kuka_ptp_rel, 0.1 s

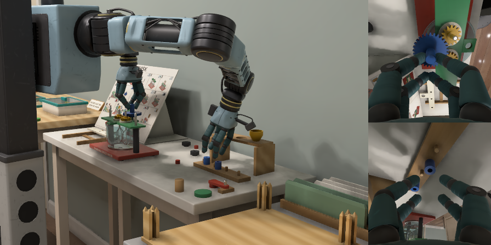R joints 94 77 -118 108 -75 64 6, 386 -299 69, -11 32 -94, -95 -31 0, 29, tips 19 -23 131, 19 23 131, -19 22 131, -19 -22 131. L joints 102 38 -107 117 -86 76 -118, 398 100 158, 1 -1 -100, -97 25 -1, 10, tips 18 14 130, 19 -12 131, -19 -6 130, -19 4 131. Torso joints 717. Base. Camera -755 -1329 430, 69 70 -18, 71 -70 0

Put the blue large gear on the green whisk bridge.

R: GRIP(28.9)
L: PTP_REL {A1 -0.39, A2 -0.09, A3 -0.25, A4 -0.10, A5 -0.47, A6 -0.32, A7 0.07}
L: GRIP(0.0)
